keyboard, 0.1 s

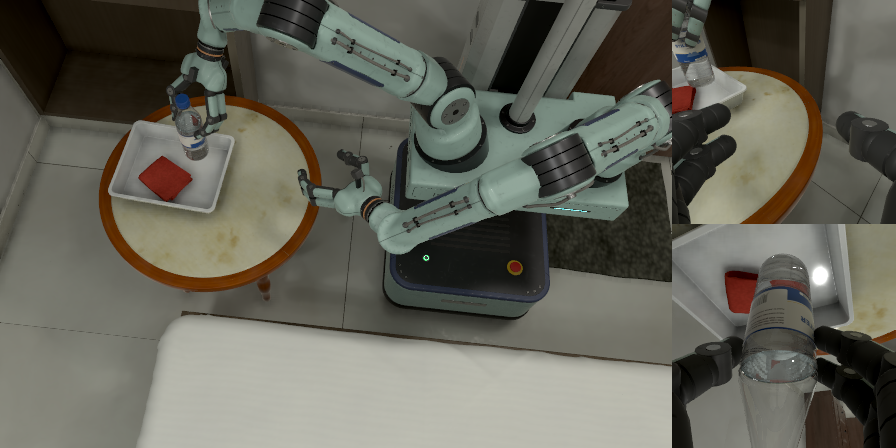R -300 1186 825, -31 83 -46, 83 0 -56, 54, tips 0 -43 176, 15 33 178, -15 34 178. L 22 1205 718, -57 35 75, 80 0 60, 89, tips 0 57 176, 15 -55 178, -15 -55 178. Camera 1892, 4 90 43, 100 -4 0

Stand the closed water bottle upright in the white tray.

R> x15
